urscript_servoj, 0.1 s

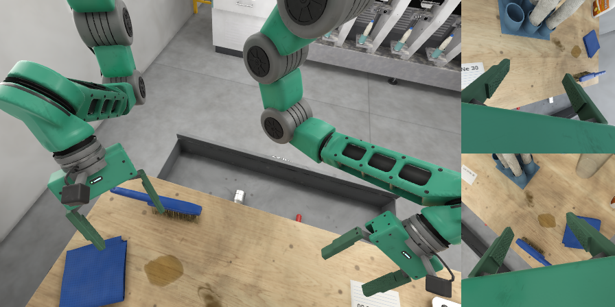R joints -27 -11 17 128 63 -131 -152, 364 14 437, 31 44 -84, 81 -59 0, 104. L joints 59 -26 41 98 153 160 -121, 295 442 356, 45 -46 -77, -28 -89 37, 104. Torso joints 487. Base. Camera 433 217 868, -53 -15 -83, -31 95 3
servoj([-0.4641, -0.1868, 0.2945, 2.2302, 1.0961, -2.2935, -2.6514]) # right
rq_move(0) # right
servoj([1.0363, -0.4620, 0.7148, 1.7157, 2.6771, 2.7875, -2.1162]) # left
rq_move(0) # left
set_torso([0.487])
set_base([0.000, 0.000, 0.0000])

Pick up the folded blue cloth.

servoj([-0.4636, -0.1896, 0.2946, 2.2327, 1.0968, -2.2940, -2.6513]) # right
servoj([1.0370, -0.4654, 0.7150, 1.7177, 2.6766, 2.7878, -2.1173]) # left
set_base([-0.016, -0.008, -0.0517])
